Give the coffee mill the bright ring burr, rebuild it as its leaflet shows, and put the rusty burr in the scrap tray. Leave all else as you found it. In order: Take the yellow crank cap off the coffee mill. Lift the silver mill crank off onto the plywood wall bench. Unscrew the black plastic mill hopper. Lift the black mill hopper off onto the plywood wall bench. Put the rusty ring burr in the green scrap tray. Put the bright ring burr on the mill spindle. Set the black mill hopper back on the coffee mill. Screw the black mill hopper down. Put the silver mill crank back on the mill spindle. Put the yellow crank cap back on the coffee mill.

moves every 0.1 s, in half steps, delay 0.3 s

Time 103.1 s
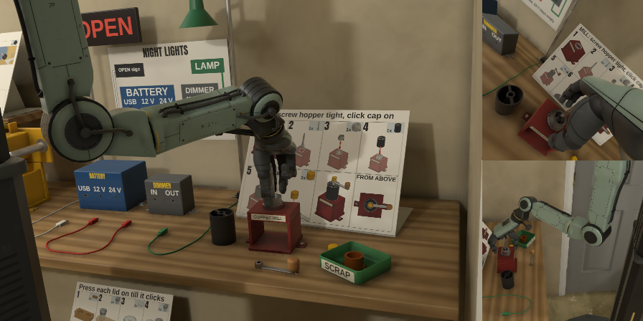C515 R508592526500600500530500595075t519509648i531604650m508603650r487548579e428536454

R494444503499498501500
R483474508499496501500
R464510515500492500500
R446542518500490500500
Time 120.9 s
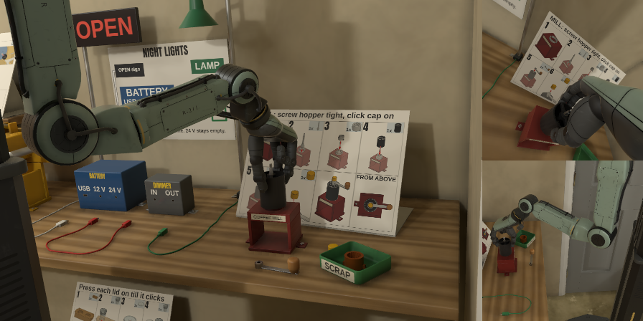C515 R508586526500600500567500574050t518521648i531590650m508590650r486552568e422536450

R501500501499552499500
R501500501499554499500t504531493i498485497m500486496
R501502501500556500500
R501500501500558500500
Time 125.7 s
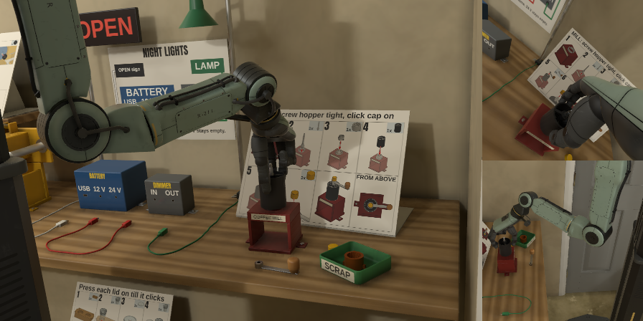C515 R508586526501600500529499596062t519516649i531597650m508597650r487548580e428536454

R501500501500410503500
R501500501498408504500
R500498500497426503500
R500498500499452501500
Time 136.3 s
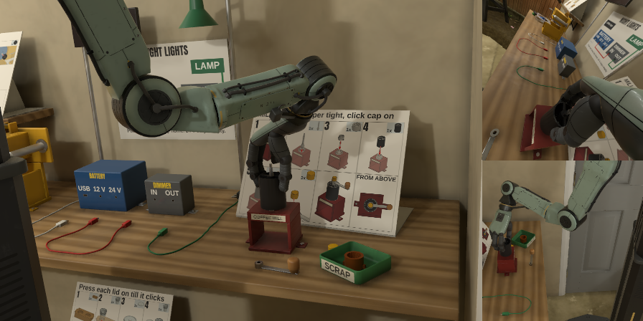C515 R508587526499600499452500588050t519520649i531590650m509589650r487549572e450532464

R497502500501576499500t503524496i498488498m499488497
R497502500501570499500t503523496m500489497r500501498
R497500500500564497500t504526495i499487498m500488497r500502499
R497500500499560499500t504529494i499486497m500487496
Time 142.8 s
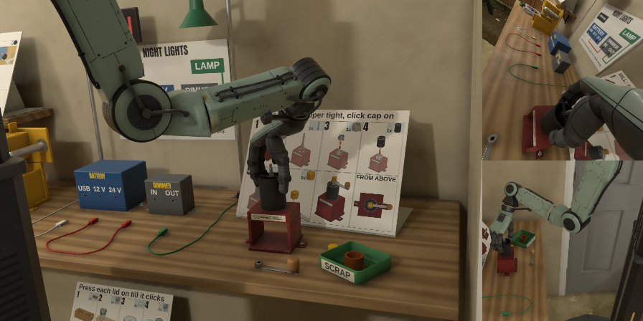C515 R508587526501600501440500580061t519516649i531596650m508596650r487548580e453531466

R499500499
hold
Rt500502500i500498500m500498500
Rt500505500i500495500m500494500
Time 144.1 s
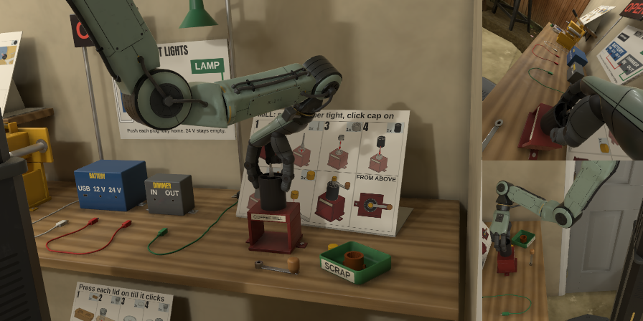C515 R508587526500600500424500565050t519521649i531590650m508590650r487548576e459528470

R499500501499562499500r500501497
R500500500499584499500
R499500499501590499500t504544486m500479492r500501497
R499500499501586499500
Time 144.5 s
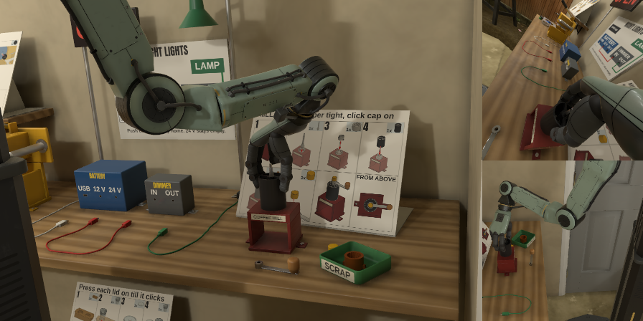C515 R508587526500600499444501583049t519521649i532589650m507589650r487549573e452531466

R500500500501580499500r500501497
R500500500500572497500
R499500501499566499500
R499500501499562499500t506544486r500501499
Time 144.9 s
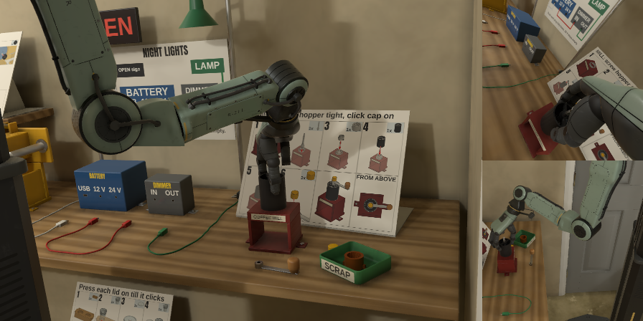C515 R508587526499600500506500600049t519521649i532589650m508589650r487550569e435535457

R500500500500558497500
R500500500500554497500
R499500501499552499500
R499500501500552500500
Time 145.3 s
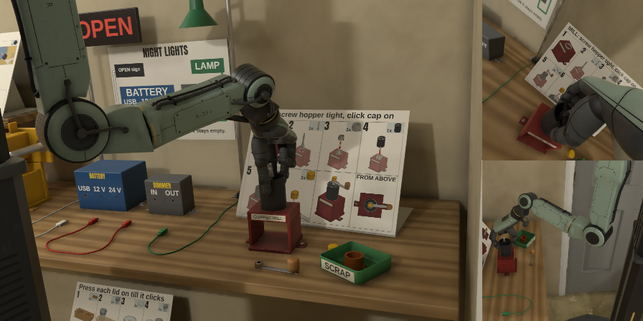C515 R508587526499600500551501586049t519521649i532589650m508589650r487551568e424536452

R499500501501552499500
R499500501499550499500
R499500501499550499500
R499500501499552499500
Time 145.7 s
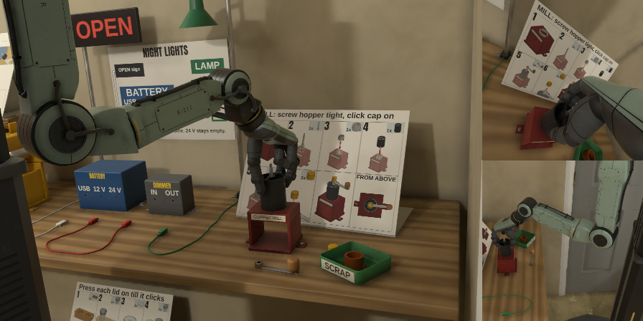C515 R508587526499600500581500559049t519521649i532589650m508589650r487551568e421535448

R499500501499554499500
R499500501497558500500
R500500503497560500500
R500500503500562500500
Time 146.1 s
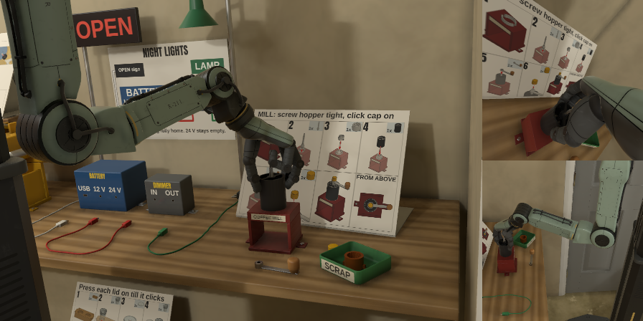C515 R508587526500600500596500529049t519521649i532589650m508589650r487551568e422535448

R499498501500568500500
R501498501497576500500
R501500501496572501500
R500500500497556500500t509544486i496478494
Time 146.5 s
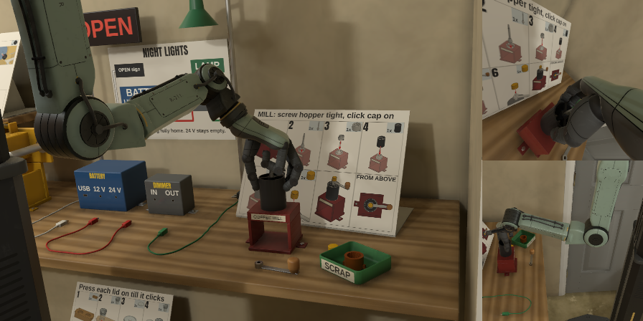C515 R507587526500600501597500476049t518521649i532589650m508590650r487551568e429535457

R500498500499536501500
R497498497499518501500t515543486m498476492
Rt519543487m498475492
hold
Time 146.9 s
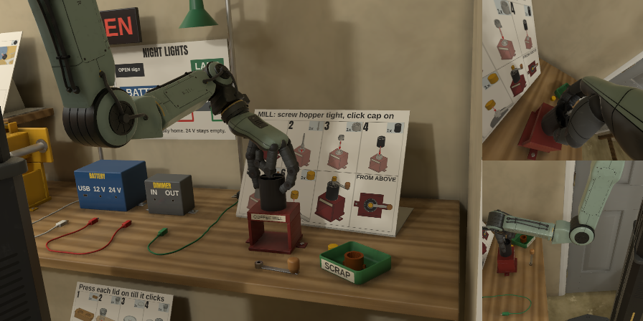C515 R508587527501600501580500439048t510522648i533588650m509591650r487551568e435534468

Rt521543487
Rt512525495i497488497m498486496
Rt501502500i500499500m500498500
Rt499500500i500501500m500501500
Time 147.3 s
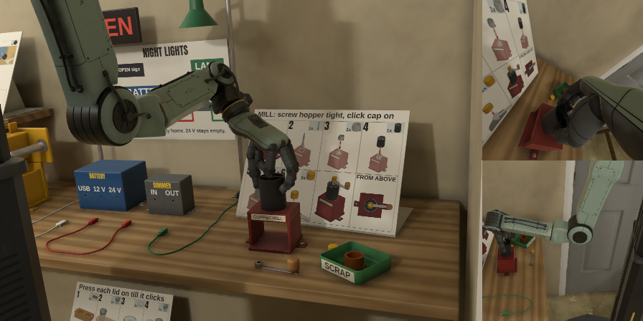C515 R508587527501600500579500439048t511522648i533588650m509591650r487551568e435534468

Rt500499500
R497500497i499501500
Rt500500499m500501500
R500500500t500496500i499503500m500504500
Rt505492500i498507500m499508500r500498505
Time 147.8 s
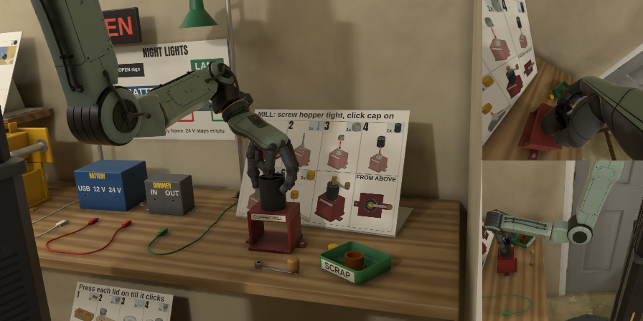C515 R508587526501600500578500437053t510520648i534591650m510593650r487551568e436534469

Rt507492501i498511500m499509500r500497508
Rt507496501i499506500m499505500r500498509
Rt505500501i499501500m499500500r500499507
Rm500498500
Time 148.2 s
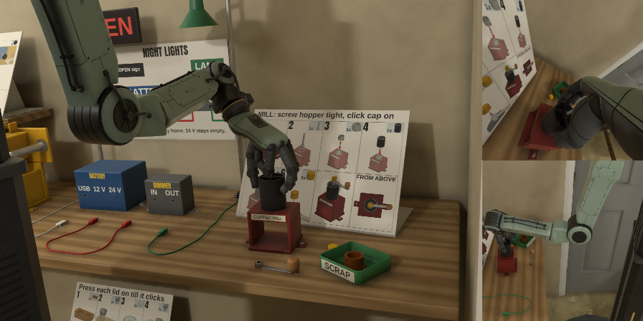C515 R508587526500600500577500437064t513514648i532596650m509599650r487550570e436534469

R500496500500496500500m500497500r500500502
R500486500500490500500t501501500r500500501
R500472500500482500500
R500462500500472500500
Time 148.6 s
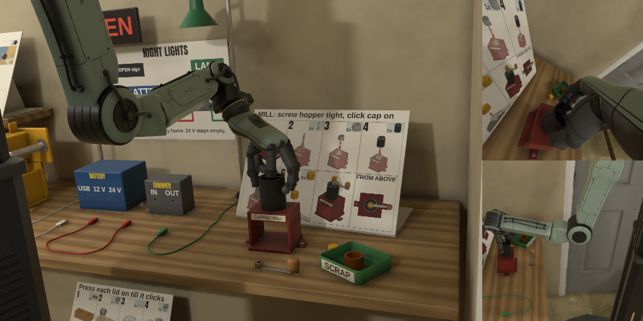C515 R507587526500600500577500437068t519513649i531599650m508601650r487548578e436534469

R500454500500468500500
R499452499500466500500
R500454497500466500500
R502460496500466500500
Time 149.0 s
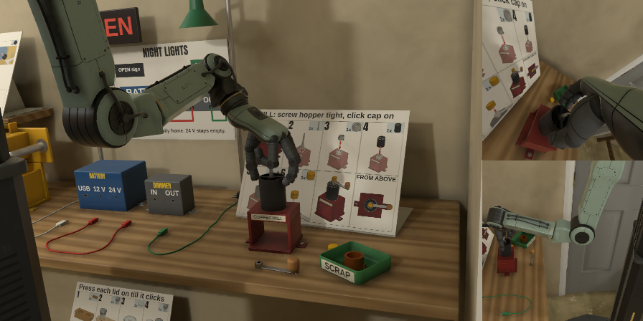C515 R508581526500600500587500451066t519513649i531599650m508599650r487548579e433535465

R502474490500466500500
R503492480500466500500
R505508470501466501500
R505518462501466501500
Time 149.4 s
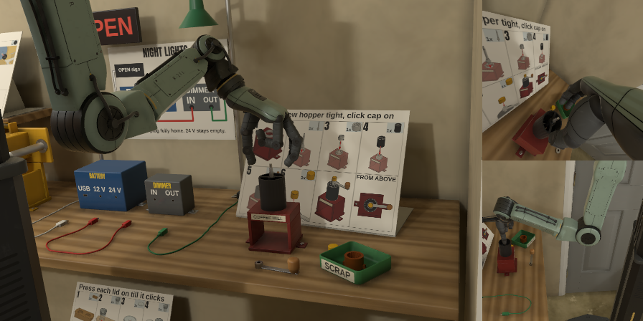C515 R508571525500600500597500475066t519513649i531599650m508599650r487548579e430535459

R504522460500466500500
R504526460501466499500
R505530462501466499500
R504530463501466499500
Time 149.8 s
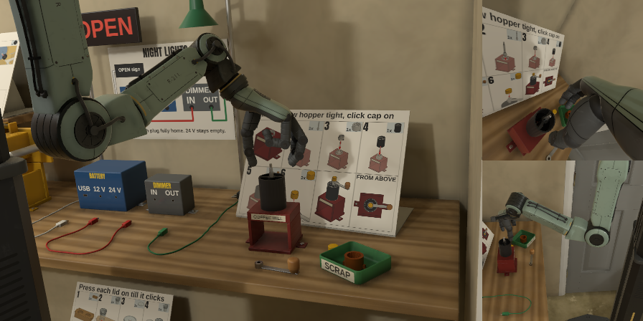C515 R509573520499600500600501498066t519513649i531599650m508599650r487548579e425536452

R505532465500466500500
R505534465500466500500
R504534466501466499500
R502536468501464499500
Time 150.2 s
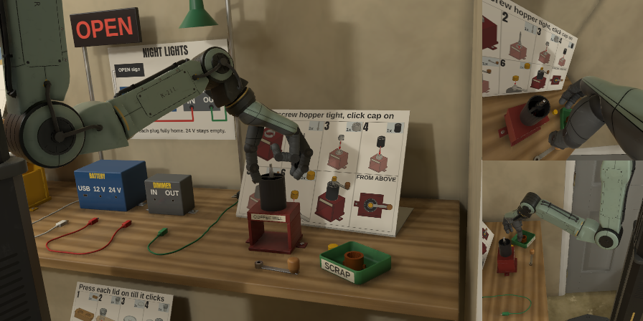C515 R510580510499600500596501528066t519513649i531599650m508599650r487548579e415535445

R504536469500464500500
R504538469500466500500
R505536470500466500500
R504538469500466500500
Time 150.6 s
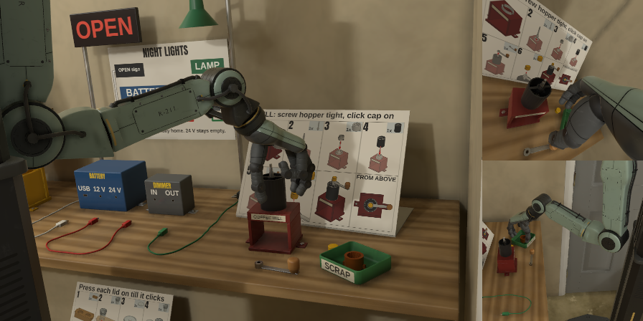C515 R511587503499600500585501553066t519513649i531599650m508599650r487548579e411534446

R504538469500466500500
R505538470499464499500
R505538470499464499500
R504536472500466500500
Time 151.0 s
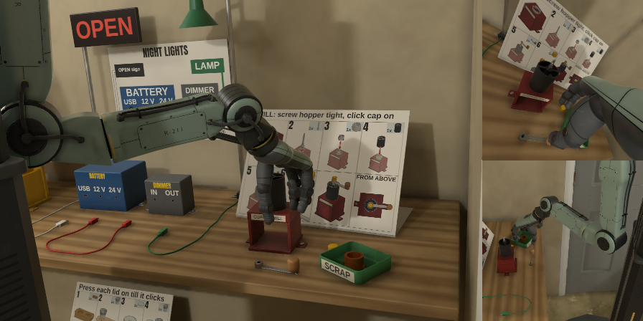C515 R512596496499600500568501573066t519513649i531599650m508599650r487548579e413535449

R505532476500472500500
R503522483500480500500
R500512489500486500500
R500506494
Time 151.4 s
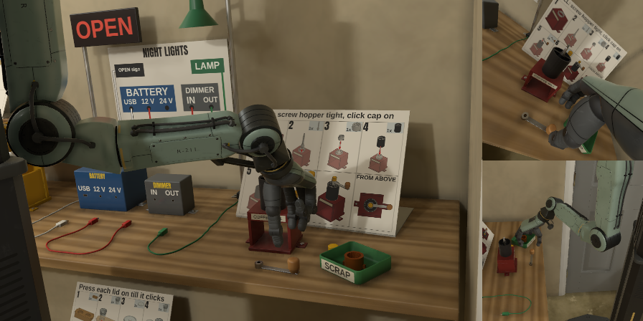C515 R512603491500600500549500587066t519513649i531599650m508599650r487548579e417535451

hold
hold
hold
hold
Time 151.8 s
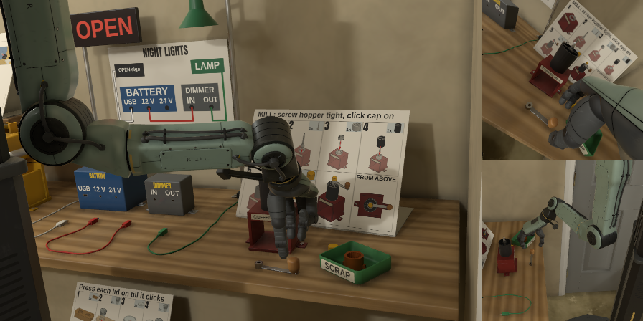C515 R513607488500600500539500592066t519513649i531599650m508599650r487548579e421536452

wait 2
R501508501499506501500t500503500i500497500m500496500
R501518501499512501500t500506500i500494500m500493500
R501526501500514500500t500509500i500491500m500490500
R504528502500512500500t500511500i500489500m500489500
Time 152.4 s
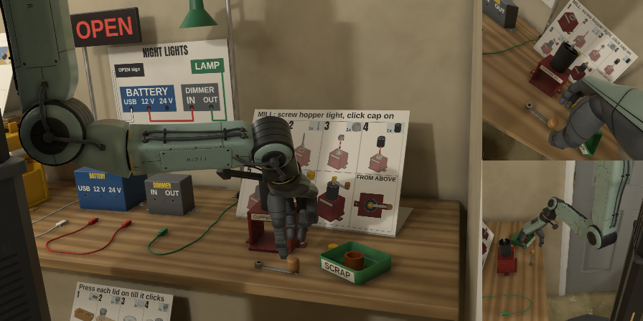C515 R513607488500600500541500591065t519514649i531598650m508598650r487548579e421536452

R503528500500508500500t500510500i500494500m500494500
R503528500t500503500i500495500m500495500
R500526500t500503500i500497500
R500522500t500505499i500495499m500495499
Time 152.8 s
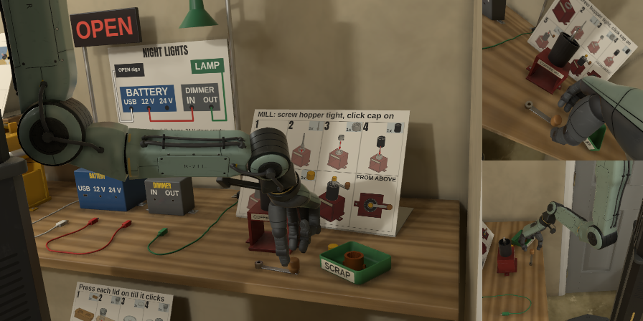C515 R514613488499600500548501588042t520525649i531587650m508586650r487548579e421536452

R500512500t500501500i500498500m500499500
R497504500t500501500
Rt500499500i500501500m500502500
hold
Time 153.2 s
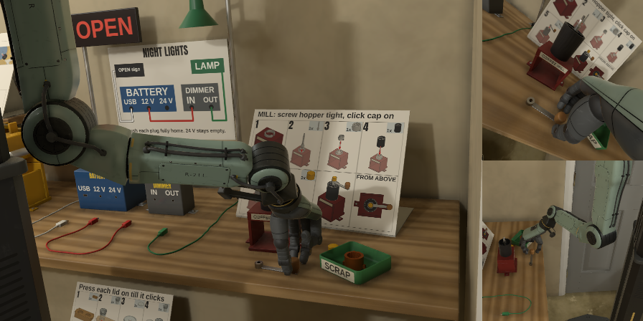C515 R514618488499600500549501587034t520530649i531583650m508582650r487548579e422536452

Rt500502500i500498500m500497500
R500500500500502500500t500505500i500496500m500495500
Ri500496500m500495500
Rt500505500i500495500m500494500
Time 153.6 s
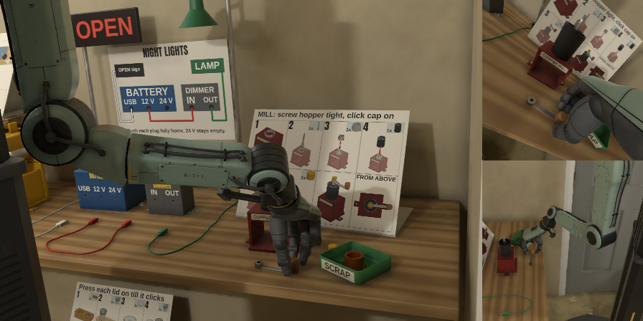C515 R514618488499600500549501587036t520529649i531583650m508584650r487548579e422536452

Rt500504500i500495500m500495500
Rt500504500i500495500m500494500
Rt500504500i500495500m500494500
Rt500499500i500495500m500499500
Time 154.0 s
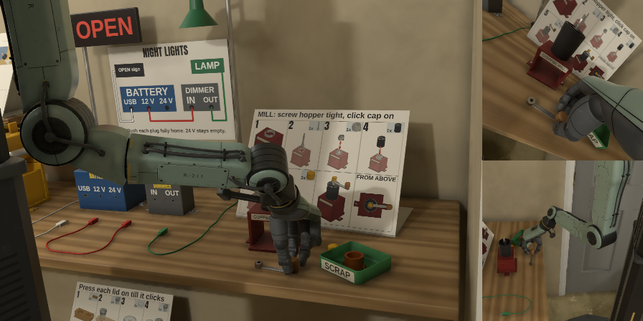C515 R514618488499600500549501587022t520535649i531577650m508576650r487548579e422536452

Ri500495500
R500500500i500495500
Rt500503500i500499500m500498499
Rt501516496i499495498m499492497r500500499
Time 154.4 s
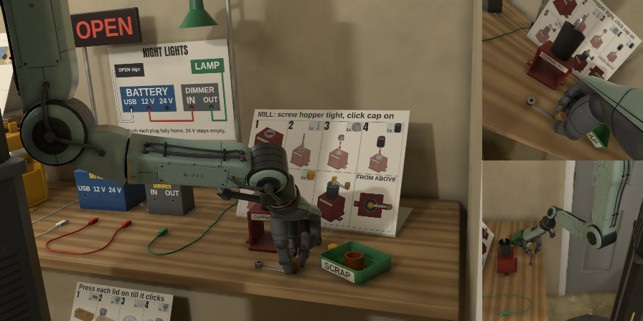C515 R514618488499600500549501587019t520535649i531571650m508574651r487548579e422536452

Rt502523493i498492496m499489495r500500496
Rt502525492i498490496m499488495
R500496500t502527490i498488495m499486494r500500496
R501480501t503528489i498487495m499485493r500500497
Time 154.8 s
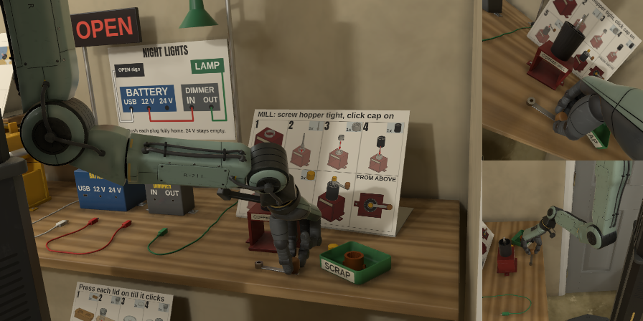C515 R514618488499600500549501587015t520537649i531570650m508573650r487548579e422536452

R501460504500498500500t503528489i497486495m499484493r500500497
R505436511500496500500t502528490m500484493r500501497
R508418520500494500500t502529489i497485494m500483492r500501497
R513410532500492500500t503533486i497483493m500481491r500501497
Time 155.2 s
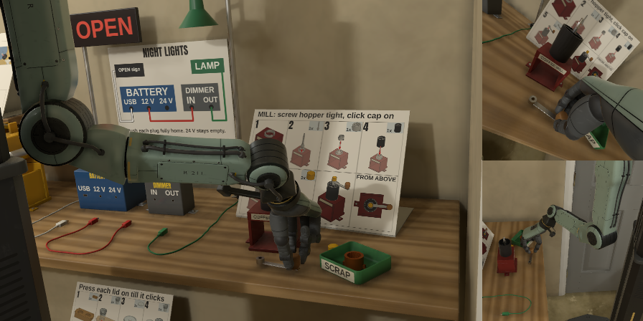C515 R514613489500600500549500587013t520539648i531569649m507573650r487548573e421535452

R517412539500492500500t504537484i497481492m499479490r500501497
R519414543501494501500t504539482m499478489
R520416547501494501500r500501498
R523418550500492500500r500502499
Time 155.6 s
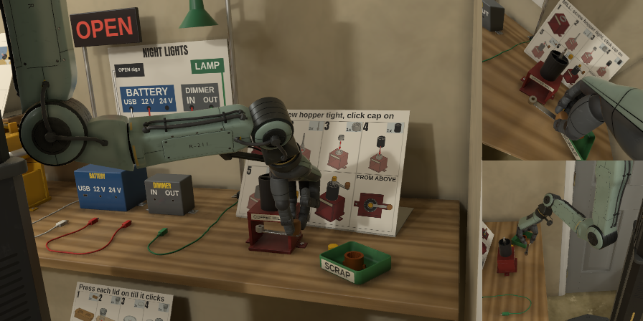C515 R516595495501600499544500590013t520539648i531569649m508573650r487550569e423536452

R523420553500492500500
R524426557501494501500t503534485i495484493m499479490r500501499
R524432560501494501500t503533486
R522448556501494501500t502530488i496486494m498481491
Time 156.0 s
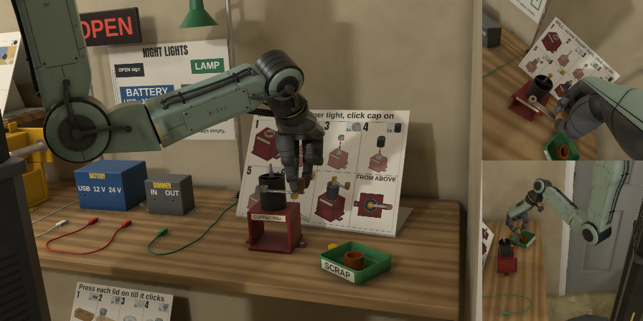C515 R521576506501600499539500592012t520540648i532568649m508573650r487552568e432535454

R519466546501494501500t502527490i497487495m497483492
R511492526
R504510510
R501512501
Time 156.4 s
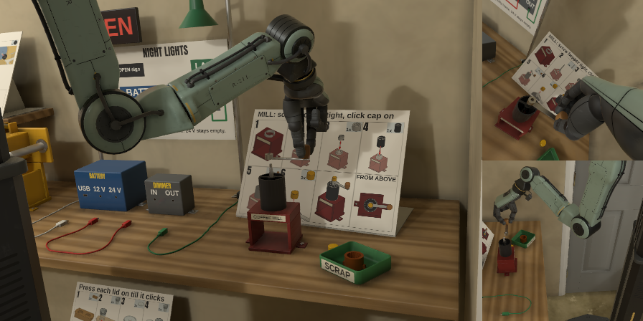C515 R526565518500600499535501594013t520539648i531569649m507573650r487552567e443534459

hold
hold
hold
R497510497500496500500
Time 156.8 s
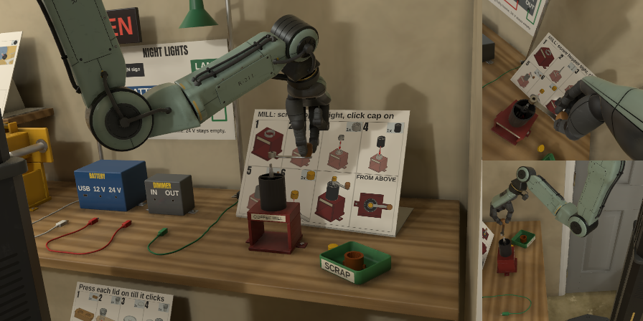C515 R526567519500600500535500594013t520539648i530569649m507573650r487552567e444534459

R495518494500492500500
R496522496500494500500
R499522499
R500524500
R500524500501500501500
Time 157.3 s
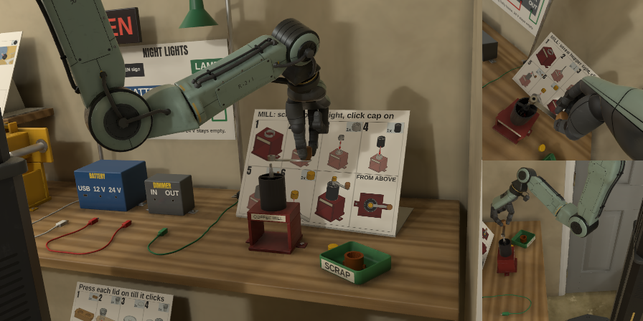C515 R526569519500600500532500595013t520539648i530569649m507573650r487552567e443534459

R503520500503500506500
R504516499504500507500
Rt502529489i498486494m500482491
R501502499501500501500t503533486i497484493m500480490
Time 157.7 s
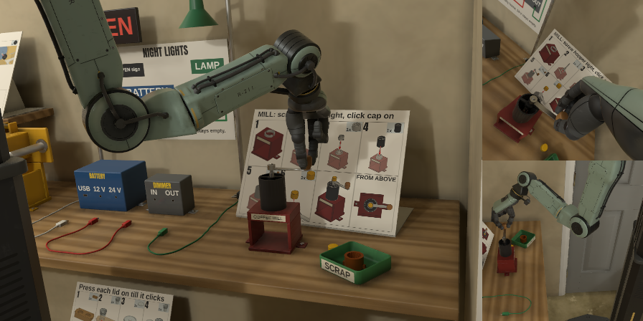C515 R526575519498600500531500595013t520539648i530569649m507573650r487552567e443534459

Rt503537484i497482492m500478489
Rt504538482i496482492m500477488
Rt503532487i496485494m500480490
Rt501529489i496487495m498482492
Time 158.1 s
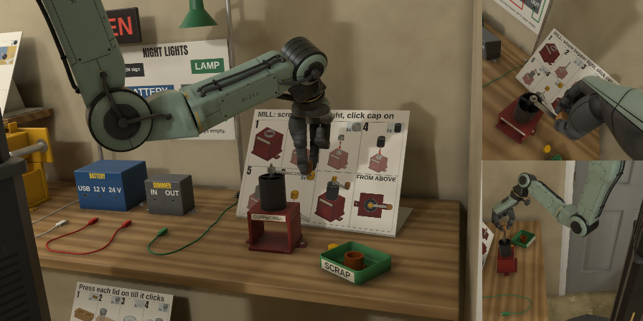C515 R526576519495600502531499595012t520539648i531568649m507573650r487552567e444534459

Rt501533486i496485494m496481491
Rt501533487i496485494
Rt501527490i497488495m499483492
hold
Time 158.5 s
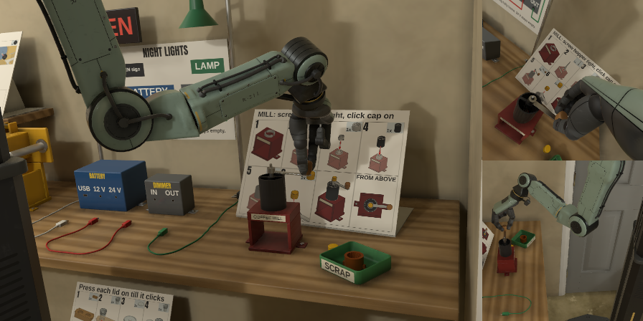C515 R526576519495600502531499595013t520539648i531568649m509573650r487552567e444534459

Rt501521493i498491496m499487494
Rt500507498i499497499m500495498
Rt500500499i499500500m500501500
Rt500499500i500501500
Rm500501500
Ri500501500
